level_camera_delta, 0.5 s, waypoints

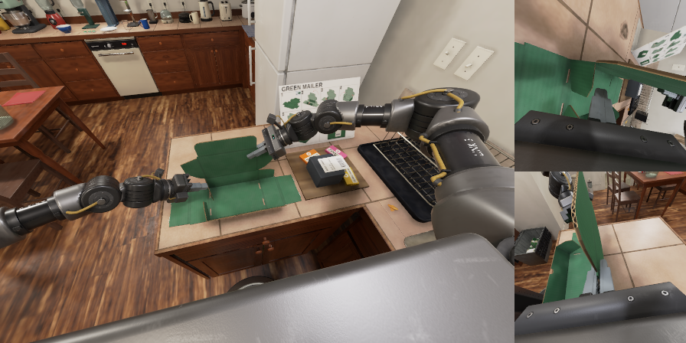R -24 456 434, -85 52 -12, -21 -12 97, 2. L -203 547 355, 67 58 47, 59 -79 13, 0. Head -12 52. Camera 645, 0 79 62, 100 0 0

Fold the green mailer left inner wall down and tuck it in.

R496500516483499496498 L420480410440447493559 E501499
